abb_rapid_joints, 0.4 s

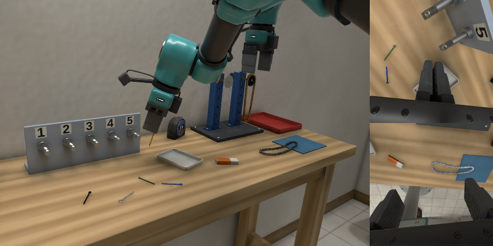R joints -1 28 92 -23 63 12, 632 -357 254, 0 0 -100, 0 -100 0, 94. L joints -27 61 77 -45 50 92, 753 -49 109, 27 15 -95, 57 -82 3, 3. Camera 246 477 347, 58 -76 -30, -78 -62 6
T_ROB_R: MoveAbsJ [-0.7,28.0,91.7,-22.8,62.5,11.7], vmax, fine, tool0;
T_ROB_R: g_MoveTo 94.0;
T_ROB_L: MoveAbsJ [-27.3,60.9,77.3,-44.8,50.0,92.0], vmax, fine, tool0;
T_ROB_L: g_MoveTo 3.0;

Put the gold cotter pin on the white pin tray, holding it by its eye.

T_ROB_L: MoveAbsJ [-30.3,63.4,82.4,-57.6,45.1,98.2], vmax, fine, tool0;
T_ROB_L: g_MoveTo 4.9;
